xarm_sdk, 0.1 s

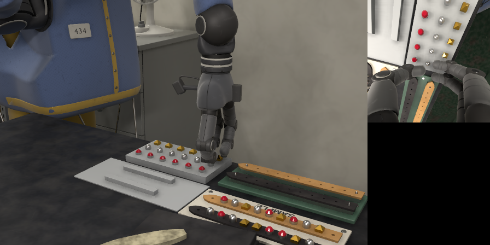R 767 -154 33, 1 0 -100, -40 91 -1, 13, tips 0 -19 159, 15 17 160, -15 17 160. Base. Camera 1312 -801 396, -66 68 -32, 72 70 0
arm.set_servo_cartesian([766.9, -154.1, 32.7, -179.6, 0.3, -156.1])
arm.set_gripper_position(73)
arm.move_thumb(0.0, -18.6, 158.6)
arm.move_index(15.2, 17.2, 160.4)
arm.move_middle(-15.2, 16.8, 160.1)
base.move(0.0, 0.0, 0.0)

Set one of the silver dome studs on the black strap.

arm.set_servo_cartesian([767.1, -155.7, 25.2, -179.7, 0.3, -156.6])
arm.set_gripper_position(72)
arm.move_thumb(0.0, -18.5, 158.7)
arm.move_index(15.2, 17.5, 160.6)
arm.move_middle(-15.2, 16.6, 160.5)
